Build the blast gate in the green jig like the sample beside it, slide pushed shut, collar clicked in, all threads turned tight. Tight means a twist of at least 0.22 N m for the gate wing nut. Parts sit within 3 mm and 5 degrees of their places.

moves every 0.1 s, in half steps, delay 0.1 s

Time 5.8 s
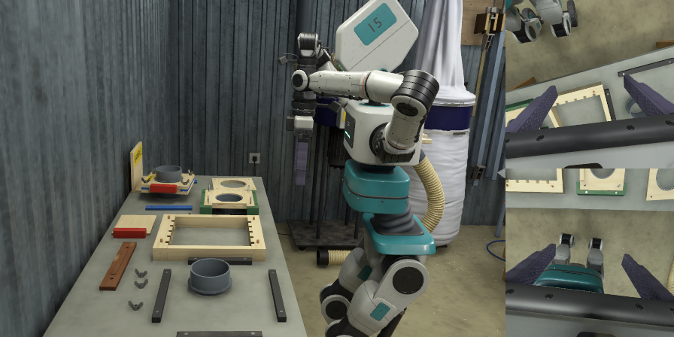C516 R545566642500600500505500600128e564513714 L536591555500600500495500400128e591525504

hold
R500494500 L500494500
R500482500e500482500 L500482500e500482500
R500468500e500466500 L500468500e500466500
R500466500e498462501 L500466500e499462498
R500476500e498474501 L500476500e499474498
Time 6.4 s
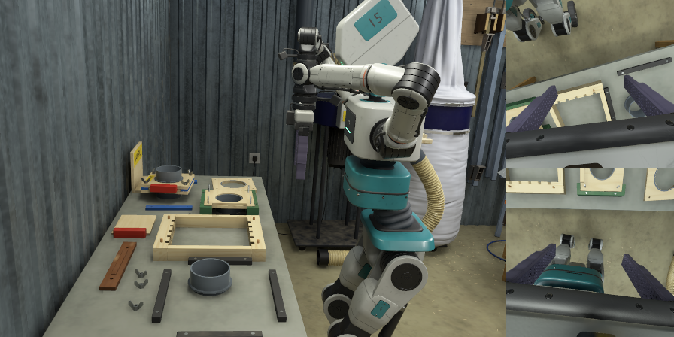C516 R545560642500600500505500600128e564508714 L536585555500600500495500400128e591519504

hold
hold
R500500500
hold
hold
B502500500
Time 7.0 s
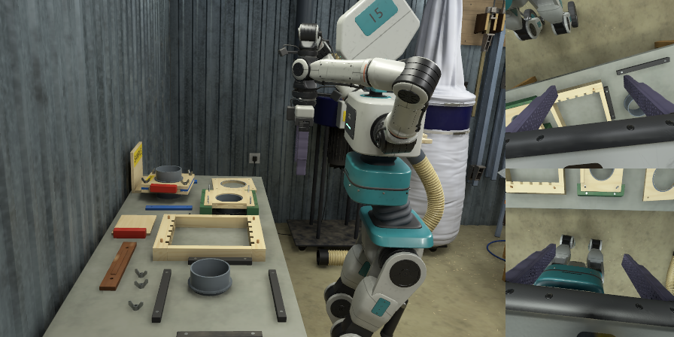C516 R545559642500600500505500600128e564506714 L536584555500600500495500400128e591518504

B510500497
B523500493
B537500489
B549499487
B556499485
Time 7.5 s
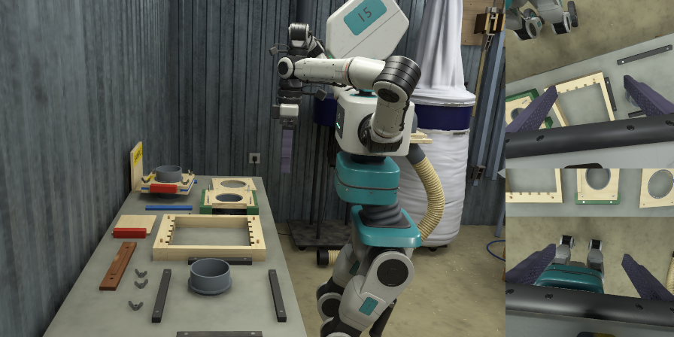C516 R531559645500600500508500600128e551506716 L519584558500600500492500400128e573518506

B559499484
B558499484
B553499485
B543500487
B531500491
